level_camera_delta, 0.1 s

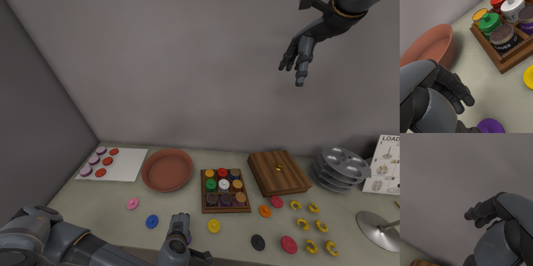R 259 146 412, 0 100 0, 14 0 99, 96, tips 17 -13 122, 29 106 123, 6 107 125, -18 107 121. L -55 648 155, 1 100 1, 8 1 -100, 29, tips 16 -24 123, 26 -70 125, 6 -69 124, -13 -40 66. Base. Camera 724, 0 67 74, 100 0 0

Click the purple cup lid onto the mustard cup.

R500500501 L495521492500499501501t500500500i500499500m500500500r500500500 B500500500
